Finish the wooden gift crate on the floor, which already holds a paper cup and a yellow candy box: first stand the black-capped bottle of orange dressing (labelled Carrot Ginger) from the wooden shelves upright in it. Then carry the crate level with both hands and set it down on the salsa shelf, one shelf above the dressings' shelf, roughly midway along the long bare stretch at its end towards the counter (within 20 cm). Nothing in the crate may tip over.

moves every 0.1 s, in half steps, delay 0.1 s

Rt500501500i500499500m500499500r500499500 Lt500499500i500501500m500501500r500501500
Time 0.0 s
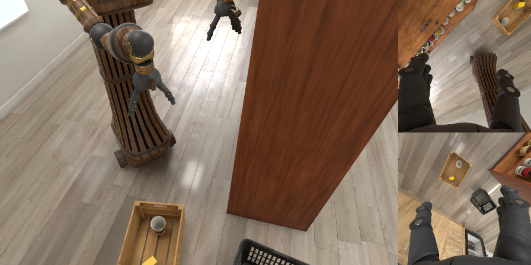C547 R453660433500600500586500551126t500425645i523574647m500574647r477574647e404631497 L523651542500600500414500450126t500576645i523426647m500426647r477426647e525524593

R496502498t500509500i500491500m500491500r500491500 L497504495496494505500t500491500i500509500m500509500r500509500
R492506495500502500500t500512500i500488500m500488500r500488500 L491510489489488509500t500488500i500512500m500512500r500512500
R489510493500504500500t500511500i500489500m500489500r500489500 L488516481483478515500t500489500i500511500m500511500r500511500
R487512490500504500500t500509499i500490499m500490499r500490499 L486522473477466524500t500491500i500511500m500511500r500511500
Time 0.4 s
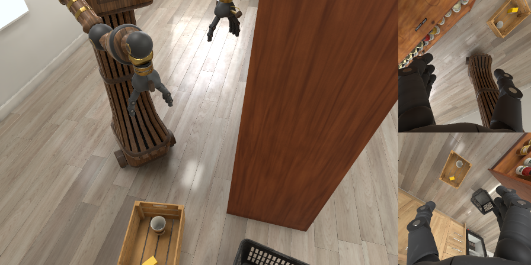C547 R452661432500600500587500550113t500433646i523564647m500564647r477564647e404631497 L522652540495600494417493444114t500567645i523436647m500436647r477436647e526525594

R483516487500506500500t500507499i500489499m500489499r500489499 L486524466471458529500t500493500i500511500m500511500r500511500
R479520485500506500500t500506500i500489500m500489500r500489500 L490524464468452532500t500494500i500511500m500511500r500511500
R472524482501508502500t500506500i500488500m500488500r500488500 L493522466469448533500t500494500i500511500m500511500r500511500
R469526479501508502500t500507500i500487500m500487500r500487500 L497518472471446532500t500493500i500511500m500511500r500511500
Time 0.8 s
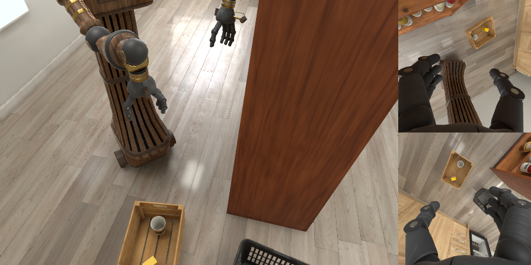C547 R448666429500600500589500546093t500441645i523552647m500552647r477552647e400633495 L519658532479593469445462425094t500559646i523448647m500448647r477448647e533537604

R463528478503510501500t500508500i500488500m500488500r500488500 L503514475471446532500t500492499i500511500m500511500r500511500
R461528479504510502500t500509500i500488500m500488500r500488500 L508512479471446532500t500491499i500511500m500511500r500511500
R461528479504510502500t500510500i500488500m500488500r500488500 L514512484472446531500t500490500i500505500m500505500r500505500
R461528482504510502500t500510500i500488500m500488500r500488500 L517512490475446532500t500490500i500505500m500505500r500505500
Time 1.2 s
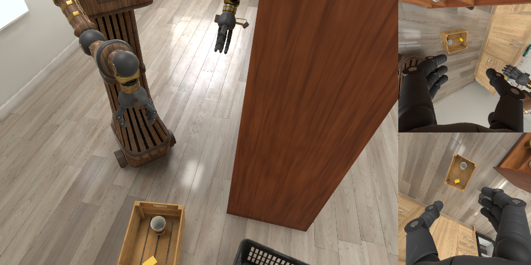C547 R439673423498600503592500538068t500450645i523536647m500536647r477536647e393634491 L521661525478574437497435424071t500550645i523461647m500461647r477461647e538558624

R468520487504508502500t500511500i500495500m500495500r500495500 L515508493480456524500t500490500
R480512491503504501500t500510500i500495500m500495500r500495500 L510506496490474513500t500490500
R490506495503502501500t500511500i500496500m500496500r500496500 L504504500495486508500t500496499i500505499m500505499r500505499
R491506496503502501500t500512500 L504502500496490505500t500497500i500501500m500501500r500501500
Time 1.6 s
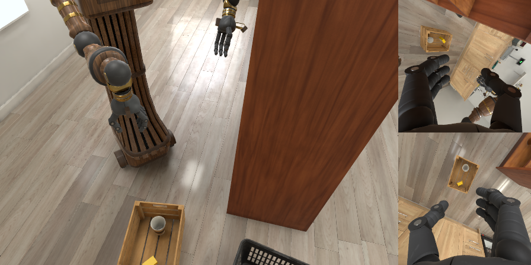C547 R434676421497600506594501535050t500461645i523529647m500529647r477529647e390635488 L523662524486565425523429434059t500540645i523464647m500464647r477464647e537567631

R491504496t500501499i500499500m500499500r500499500 L506500501496490505500t500495499i500503499m500503499r500503499e495522522
R492504498500502500500t500507498i500495499m500495499r500495499 L507502503494488506500t500498500i500499500m500499500r500499500
R492504498501502502500t500505499i500499500m500499500r500499500 L505502504495486508500i500499500m500499500r500499500
R492504498501502502500t500507499i500497500m500497500r500497500 L505500504495488508500
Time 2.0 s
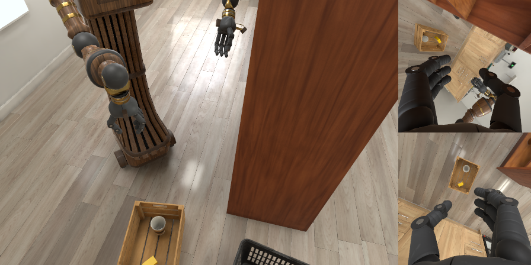C547 R432678420497600507594501533039t500468644i523525646m500525646r477525646e389635488 L525663525489562422532428438055t500538645i523465646m500465646r477465646e536572635

R491502496502502499500t500512498i500495499m500495499r500495499 L506500501494488506500
R491504496502502499500t500501500i500501500m500501500r500501500 L506502501494488506500
R488506496503504501500t500500501 L507502503495486508500
R485508495503504501500 L509504504495482510500
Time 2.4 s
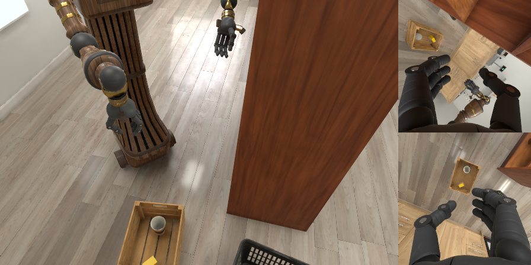C547 R431678420497600508595500532031t500474644i523523646m500523646r477523646e388635487 L526663525493559419540427444056t500538645i523464646m500464646r477464646e535576639

R482508494503504501500 L510506505493478511500e489530523
R483508496503504501500 L511506507493478511500e492518514
R483508496503504501500 L511504507491478512500e497506507
R477512493504506502500 L513506510488472515500e493514511
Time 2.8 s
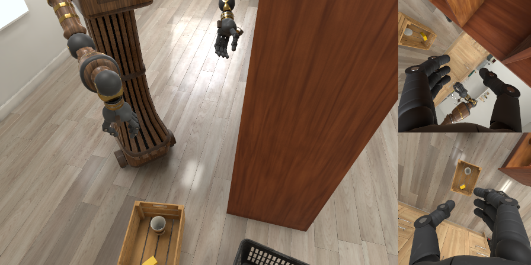C547 R427681418497599511596500528036t500472645i523526646m500526646r477526646e385635485 L529664526503553415556429457056t500538645i523464646m500464646r477464646e532581643

R465516489507510503500 L519510519485458521500e475546536
R458518488508512502500 L526514526482446528500
R453520489509514499500 L526516535481442530500
R453520489509514499500 L523518537480442529500
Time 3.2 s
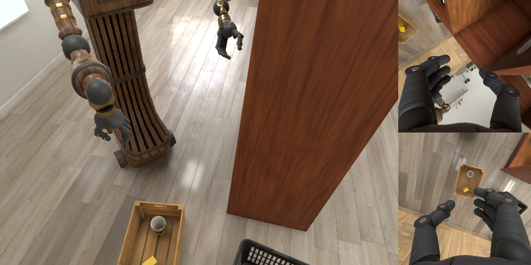C547 R418685416497598517598500520036t500472645i523526646m500526646r477526646e380634481 L535667532526545414579440492056t500538645i523464646m500464646r477464646e523595654

R454520486507516500500 L521520539480440529500
R454522486507516500500 L519522538481440530500
R454522486506516499500 L515522540483442529500
R454522486503516498500 L511522538482440528500
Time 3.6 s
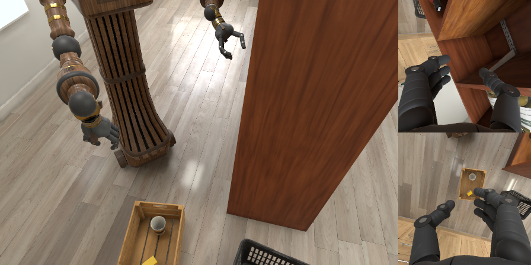C547 R409689413499597522600499509036t500472645i523526646m500526646r477526646e375633479 L540672539550542424585458533056t500538645i523464646m500464646r477464646e510611662

R455522488502516499500 L506522536482440528500
R459518487502516499500 L502518534482440528500
R465516489501514497500 L502516527483438527500
R470514490501512497500 L502514518484440524500
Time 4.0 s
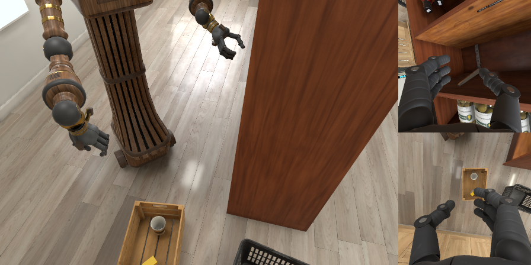C547 R399694410503597524600498495036t500472645i523526646m500526646r477526646e366634476 L542677548573547450562485577056t500538645i523464646m500464646r477464646e484637661

R477514493500510500500 L501508509485446521500
R481510493500508500500 L501502502490454518500
R488506496499506498500 L503500498494466513500
R491502496499504498500 L503498498497480507500
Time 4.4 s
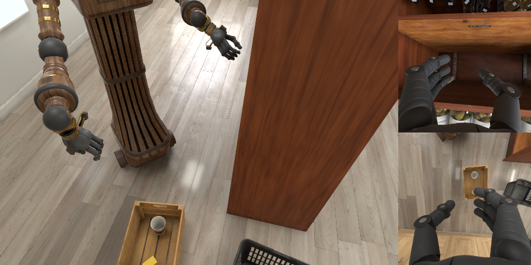C547 R395697408506597524599497489036t500472645i523526646m500526646r477526646e363634476 L542678550580554473532499595056t500538645i523464646m500464646r477464646e470651647

L502498499
L500498500500498500500
hold
hold
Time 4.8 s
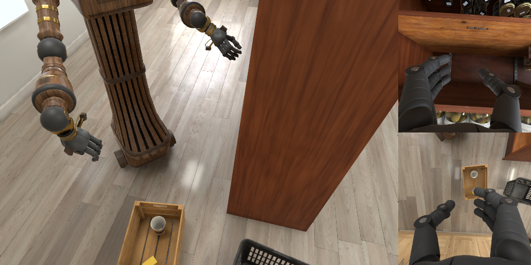C547 R394697408506597524599496488036t500472645i523526646m500526646r477526646e362634476 L542678550580555476529500596056t500538645i523464646m500464646r477464646e469653645

R500500500 L500500500
R500506500e500506500 L500506500e502506503
R500514500e500516500 L501514502e502514503
R500522500e500524500 L501522502e501522502
R500530500e500532500 L500530500e500532500
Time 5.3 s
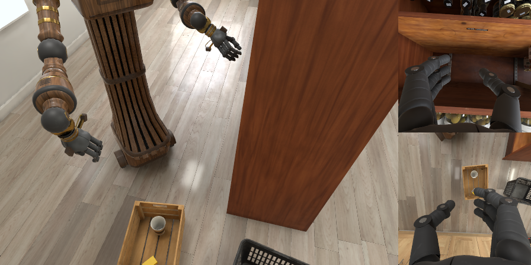C547 R394699408506597524599496488036t500472645i523526646m500526646r477526646e362637475 L542680550580555476529500596056t500538645i523464646m500464646r477464646e469656645

R500538500e500540500 L500538500e500538500
R500544500e500542500 L500544500e497542499
R500550500e503540501 L500550500e493542500
R500546500e502540499 L500546500e496540500
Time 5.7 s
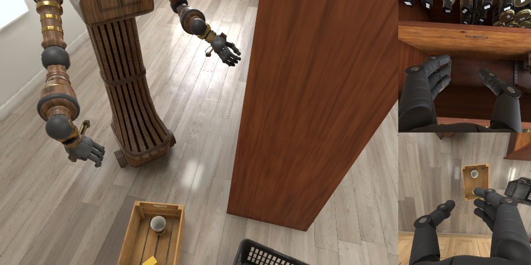C547 R394707408506597524599496488036t500472645i523526646m500526646r477526646e362643475 L542688550580555476529500596056t500538645i523464646m500464646r477464646e469663645

R498542501e500540500 L500542500e498540501
R500540500e500540500 L498540501e500540500
R500540500e500542500 L498538501e500540500
R500540500e500542500 L500538500e500540500
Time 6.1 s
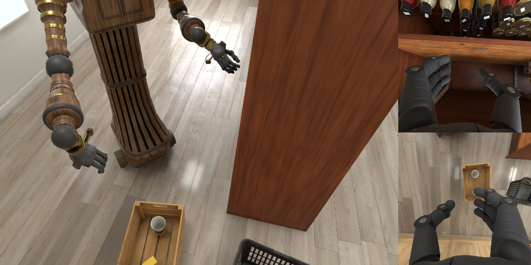C547 R394719408506597524599496488036t500472645i523526646m500526646r477526646e363654475 L542700550580555476529500596056t500538645i523464646m500464646r477464646e468674645

R498538501e498542501 L500538500e502540499
R500538500e500542500 L500540500e500540500
R500538500e500542500 L500538500e501540502
R501540502e500542500 L500540500e500540500
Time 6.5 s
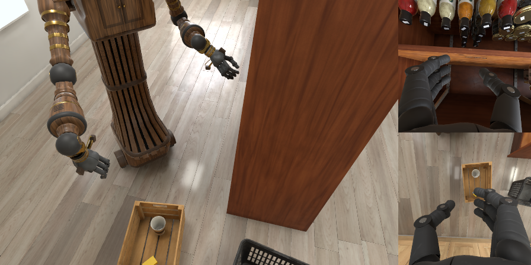C547 R394728408506597524599496488036t500472645i523526646m500526646r477526646e363664475 L542709550580555476529500596056t500538645i523464646m500464646r477464646e468684645

R500538500e500540500 L500538500e500540500
R500540500e500540500 L500540500e500540500
R500538500e500540500 L500538500e501540502
R498540501e500540500 L500540500e500540500
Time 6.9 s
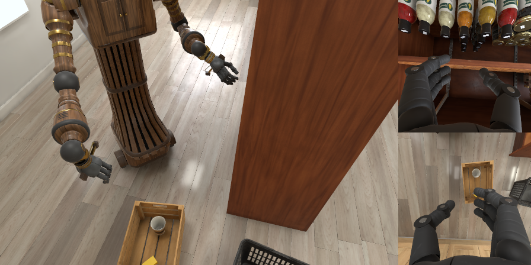C547 R394735408506597524599496488036t500472645i523526646m500526646r477526646e363670475 L542717550580555476529500596056t500538645i523464646m500464646r477464646e468690645

R500538500e500540500 L500538500e500538500
R500540500e500540500 L498538501e500538500
R500536500e500540500 L498536501e501538502
R500536500e500540500 L500538500e501538502
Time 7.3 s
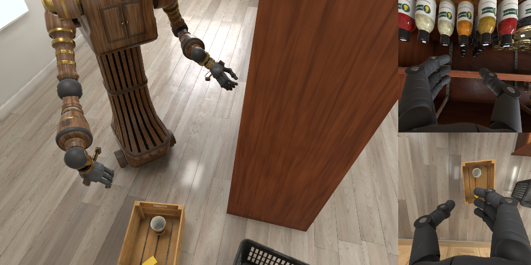C547 R394744408506597524599496488036t500472645i523526646m500526646r477526646e363679475 L542725550580555476529500596056t500538645i523464646m500464646r477464646e468699645

R500540500e500540500 L500540500e500540500
R498540501e500542500 L500540500e500540500
R500538500e500542500 L500538500e501540502
R500540500e500542500 L500540500e501540502
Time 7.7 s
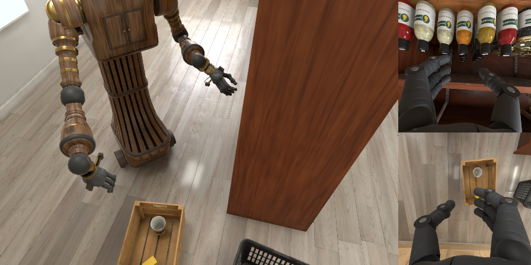C547 R394754408506597524599496488036t500472645i523526646m500526646r477526646e363691475 L542735550580555476529500596056t500538645i523464646m500464646r477464646e468710645

R501540502e500542500 L500540500e501540502
R500538500e500540500 L500538500e500540500
R500534500e500540500 L500534500e503538501
R498528501e498540501 L500528500e507536503
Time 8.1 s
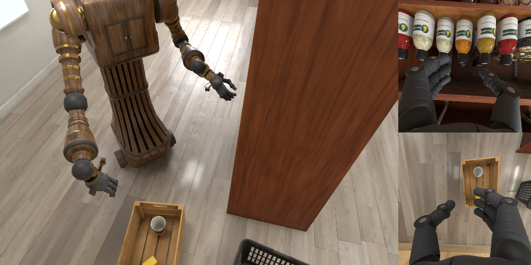C547 R394763408506597524599496488036t500472645i523526646m500526646r477526646e363700475 L542744550580555476529500596056t500538645i523464646m500464646r477464646e468719645

R498520501e498532501 L500520500e507528503
R500510500e500516500 L498512501e503514501
hold
hold
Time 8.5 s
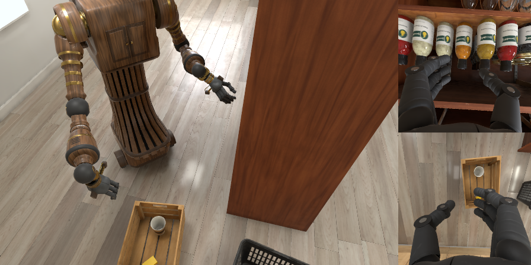C547 R394767408506597524599496488036t500472645i523526646m500526646r477526646e362704476 L542748549580555476529500596056t500538645i523464646m500464646r477464646e469723645

hold
hold
L514504496
L530508491
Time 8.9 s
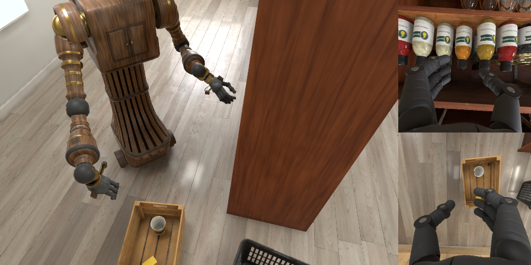C547 R394767408506597524599496488036t500472645i523526646m500526646r477526646e362704475 L543748549580555476529500596056t500538645i523464646m500464646r477464646e470723645

L548512482
L562516478
L571520475
L573520474
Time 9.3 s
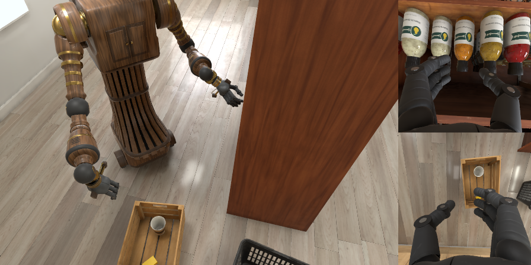C547 R394767408506597524599496488036t500472645i523526646m500526646r477526646e362704475 L554751545580555476529500596056t500538645i523464646m500464646r477464646e478723641

L567516475
L557512482
L545508486
L536506490
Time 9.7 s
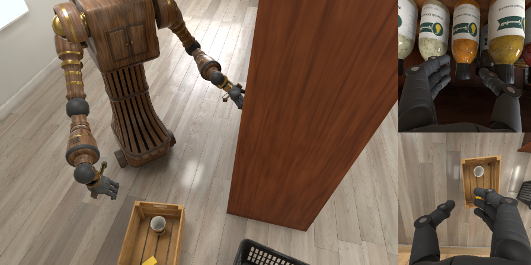C547 R394767408506597524599496488036t500472645i523526646m500526646r477526646e362704476 L570755540580555476529500596056t500538645i523464646m500464646r477464646e488722633

L528506492
L524504493
L514502496
hold
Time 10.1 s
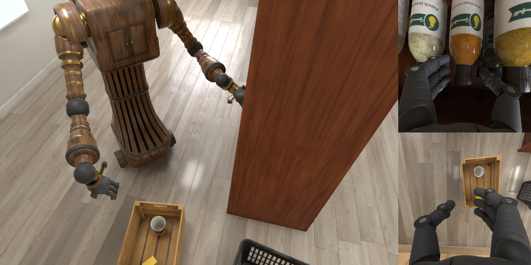C547 R394767408506597524599496488036t500472645i523526646m500526646r477526646e362704475 L575756539580555476529500596056t500538645i523464646m500464646r477464646e491722630

hold
Lt500496500i500504500m500504500r500504500
Lt500495500i500505500m500505500r500505500
Lt500495500
Lt500495500i500505500m500505500r500505500
Lt500495500i500505500m500505500r500505500
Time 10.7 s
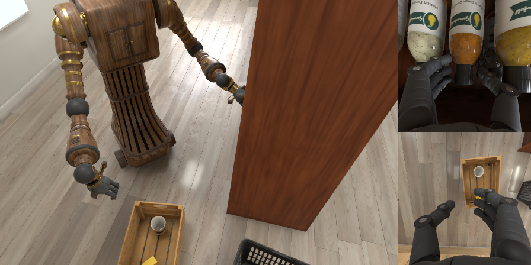C547 R394767408506597524599496488036t500472645i523526646m500526646r477526646e362704475 L575756539580555476529500596048t500534645i523468647m500468647r477468647e491722630

Lt500495500i500505500m500505500r500505500
Lt500495500i500505500m500505500r500505500
Lt500495500i500505500m500505500r500505500
Lt500495500i500501500m500501500r500505500
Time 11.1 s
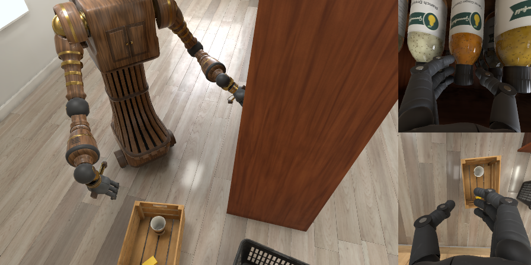C547 R394767408506597524599496488036t500472645i523526646m500526646r477526646e362704475 L575756539580555476529500596039t500530645i523473647m500473647r477473646e491722630

Lt500495500i500499500m500499500r500505500
Lt500499500r500505500
Lt500501500r500501500
Lt500492498i500506499m500506499r500504499
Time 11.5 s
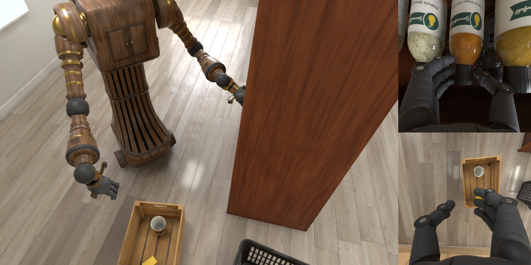C547 R394767408506597524599496488036t500472645i523526646m500526646r477526646e362704475 L575756539580555476529500596036t500526645i523473647m500473647r477478647e491722630

Lt500482494i500510498m500510498r500508497
Lt500476490i500514496m500514496r500512495
Lr500512496
Lt500477491i500514496m500514496r500512496
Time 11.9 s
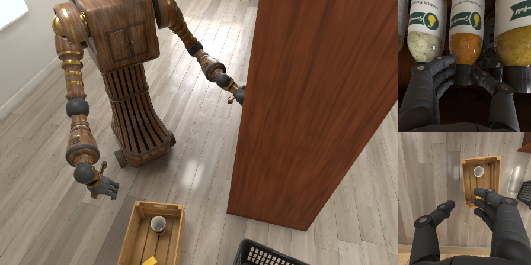C547 R394767408506597524599496488036t500472645i523526646m500526646r477526646e362704475 L575756539580555476529500596032t500524645i523474647m500474647r477479646e491722630

Lt500478491
hold
L498498501
L490488504
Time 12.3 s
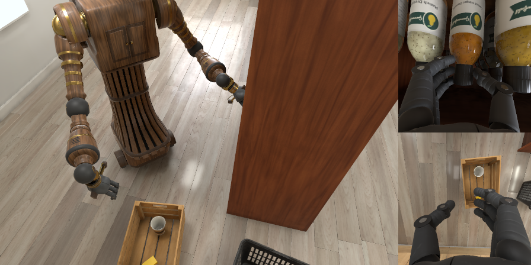C547 R394767408506597524599496488036t500472645i523526646m500526646r477526646e362704475 L575756539580555476529500596031t500523644i523475646m500475646r477479646e491722630

L478480506
L455478511
L428482521
L408488526
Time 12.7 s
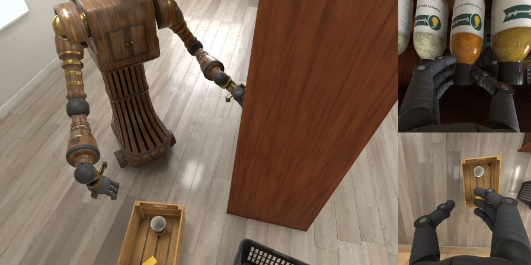C547 R394767408506597524599497488036t500472645i523526646m500526646r477526646e362704475 L570754540580555476529500596031t500523644i523476646m500474647r477479646e489722633

L400488524
L400482510500506500500
L404474489500514500500
L422462457500522500500
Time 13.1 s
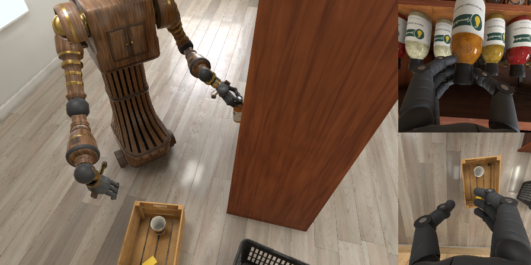C547 R394767408506597524599497488036t500472645i523526646m500526646r477526646e362704475 L548751545579555475531500595031t500523644i523476646m500474647r477479646e473725640

L442454432501528502500
L457448418503532501500
L464450414503532501500
L463448417500534500500
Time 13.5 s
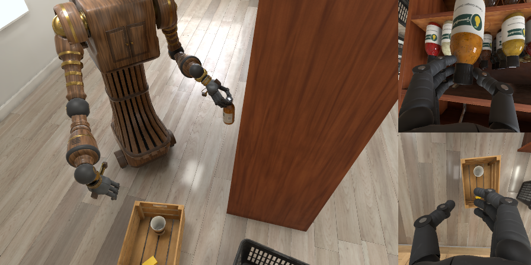C547 R395767408506597524599496488036t500472645i523526646m500526646r477526646e363704475 L535743531573556460549499587031t500523644i523476646m500474647r477479646e460731631

R498496504 L462446420500534500500
R503500501 L468448417501532502500
R506500499 L470448413501532502500
R503500498 L467448412501532502500
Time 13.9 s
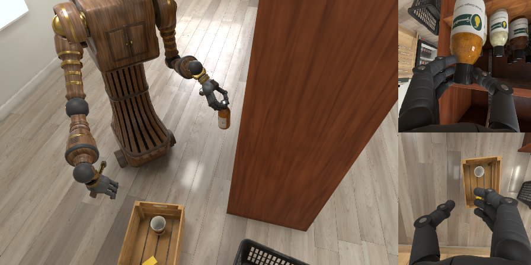C547 R394767409506597524599496488036t500472645i523526646m500526646r477526646e362704476 L525731509558558443571498570031t500523644i523476646m500474647r477479646e457735609

R501498497 L468448414501532502500
L466448415501532502500
L466448415501532502500
L465448416501534502500
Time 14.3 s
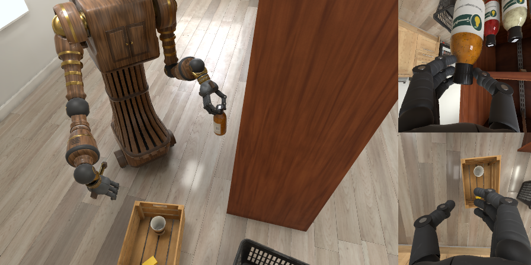C547 R394767408506597524599496488036t500472645i523526646m500526646r477526646e363704475 L519721491544559433584498554031t500523644i523476646m500474647r477479646e457735592

L463446422501534502500
R495496503 L464446419501532502500
R494500499 L464448412501532502500i500511497r500511497
R495502496 L464448407501534502500
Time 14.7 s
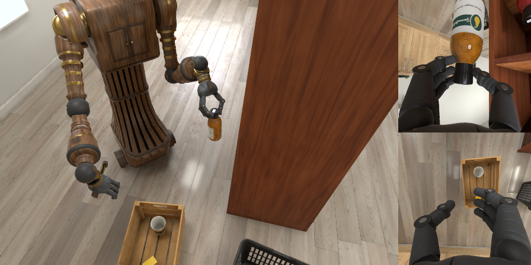C547 R395767409506597523599496488036t500472645i523526646m500526646r477526646e362704476 L511709471523561424596499528031t500523644i523476646m500474647r477480646e461728567

L466448411501532502500
L469450423501528502500
L473456437500526500500
R503496501 L483468454498518501500
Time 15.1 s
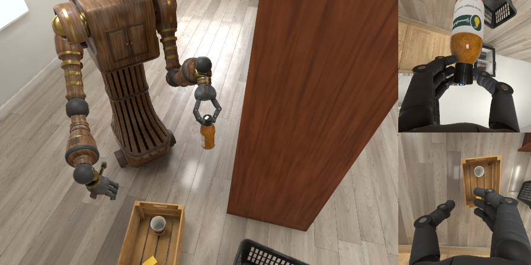C547 R393767408506597524599496488036t500472645i523526646m500526646r477526646e362704476 L503700453506562422600500507031t500523644i523476646m500474647r477480646e464720553

L492480472499512503500
R500498500 L497488488
R501498502
hold
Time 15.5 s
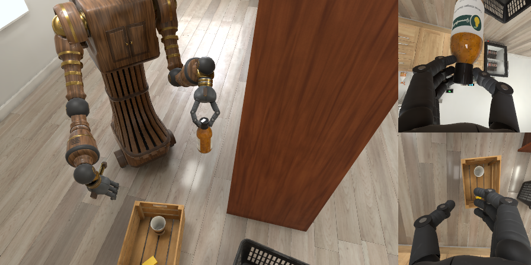C547 R394767408506597524599496488036t500472645i523526646m500526646r477526646e362704475 L501696445497562422600501497031t500523644i523476646m500474647r477480646e468714547

hold
L499496503
Lm500515495
R497498502 L496494505
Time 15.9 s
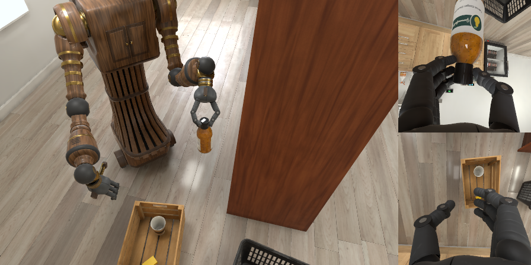C547 R394767408506597524599496488036t500472645i523526646m500526646r477526646e363704475 L501696445497562422600501497031t500523644i523476646m500474647r477480646e468714547

L497492507
hold
R501498502
R501498502
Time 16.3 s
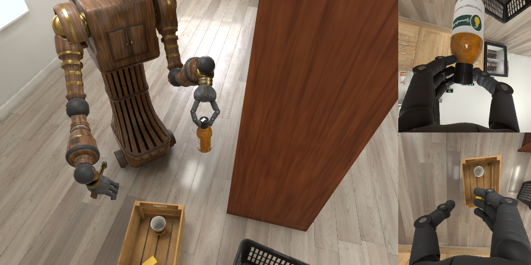C547 R394767408506597524599496488036t500472645i523526646m500526646r477526646e362704475 L501696445497562422600501497031t500523644i523477646m500474647r477480646e468714547

hold
hold
hold
R498502501 L498500501
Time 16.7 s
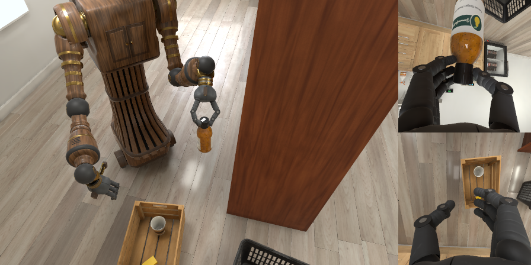C547 R394767408506597524599496488036t500472645i523526646m500526646r477526646e362704475 L501696445497562422600501497031t500523644i523477646m500474647r477480646e468714547

R498508501e500510500 L499506503e499510498
R498516501e498522501 L498512504e499518498
R498522504e497530502 L497520502e498524497
R496526505e497534502 L496522505e497530499
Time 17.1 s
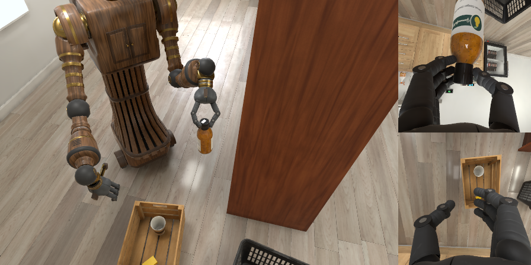C547 R394770408506597524599497488036t500472645i523526646m500526646r477526646e362706475 L501699445497562422600501497031t500523644i523477646m500474647r477480646e468717547

R499532503e502536499 L500528507e502536499
R504540500e505536497 L505536504e503540501
R506544499e507536496 L504544500e501542502
R503548498e505536497 L502548499e499542503
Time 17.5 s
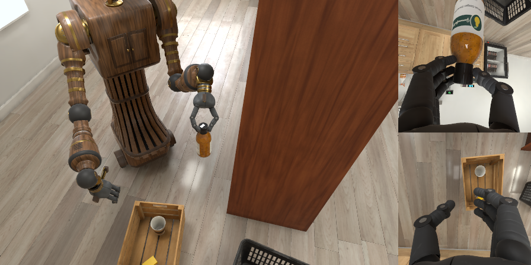C547 R394779409506597524599496488036t500472645i523526646m500526646r477526646e362716476 L501707445497562422600501497031t500523644i523477646m500474647r477480646e467727547

R500544500e503536498 L499540503e500540500
R500536500e502538499 L499532503e502538499
R499536503e498542501 L499534506e500540500
R499536506e498544504 L497534507e498542501
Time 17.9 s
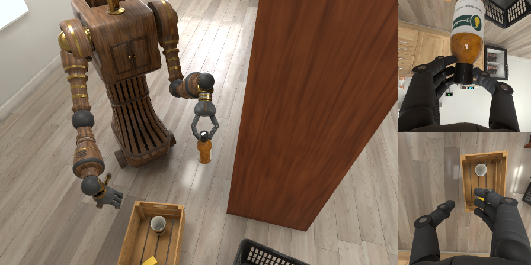C547 R395789408506597524599497489036t500472645i523526646m500526646r477526646e363725475 L501718445498562422600501497031t500523644i523477646m500474647r477480646e468736548

R495538503e497542502 L495534503e496538498
R493538500e496540500 L495532496e497536495
R494538499e497538499 L497536495e497536495
R497536499e499538498 L497532499e498536497
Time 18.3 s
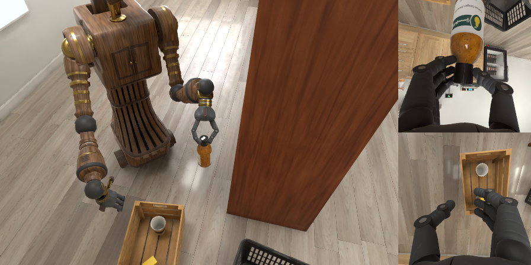C547 R394798408506597524599497488036t500472645i523526646m500526646r477526646e363734476 L501726445497562422600501497031t500523644i523477646m500474647r477480646e467745548

R497534499e499538498 L498530504e498538497
R500536500e502538499 L500534504e502540499
R504538500e504538500 L504538502e503540501
R504538500e504538500 L504534502e503540501
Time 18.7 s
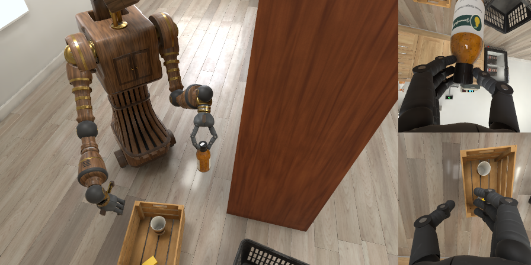C547 R393807408506597524599496488036t500472645i523526646m500526646r477526646e362742475 L500735445497562422600501497031t500523644i523477646m500474647r477480646e467754548

R503536501e502540499 L500532504e502538499
R501538502e501540502 L499536503e500540500
R498540501e500540500 L499536503e500540500
R498538501e500540500 L499534503e499538498
